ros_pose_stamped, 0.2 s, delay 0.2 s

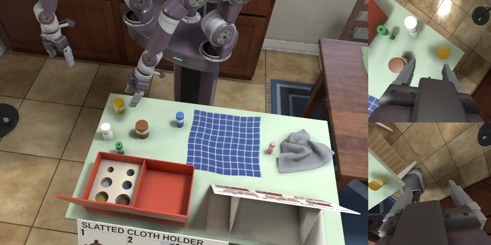R 367 -374 188, 0 0 -100, 0 -100 0, 94. L 344 -33 133, 34 -29 -89, -66 -75 -1, 70. Base. Camera 971 578 1155, -51 -29 -81, -53 85 3
right_pose: {position: {x: 0.3665, y: -0.3737, z: 0.1883}, orientation: {x: -1.000, y: 0.000, z: 0.001, w: 0.001}}
right_gripper: {position: 0.0940}
left_pose: {position: {x: 0.3438, y: -0.0332, z: 0.1327}, orientation: {x: 0.910, y: -0.345, z: 0.217, w: 0.076}}
left_gripper: {position: 0.0699}
base: {forward: 0.0000, left: 0.0000, turn_left: 0.000}

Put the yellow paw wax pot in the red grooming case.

right_pose: {position: {x: 0.3666, y: -0.3741, z: 0.1882}, orientation: {x: -1.000, y: 0.000, z: 0.001, w: 0.000}}
left_pose: {position: {x: 0.3319, y: -0.0848, z: 0.1090}, orientation: {x: 0.892, y: -0.373, z: 0.235, w: 0.103}}
